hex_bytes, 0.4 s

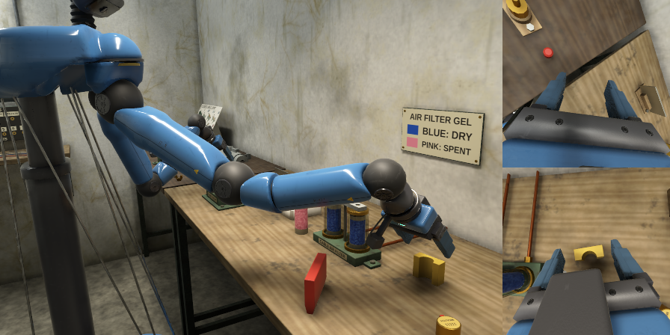R 356 362 771, 55 75 37, 56 0 -83, 81. L -138 367 1703, 43 82 37, 89 -33 -31, 66. Base. Camera 451, -1 23 97, 100 5 0

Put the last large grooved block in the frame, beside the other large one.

77480E93C8097FF7FF2308008008008008008004D2800800800
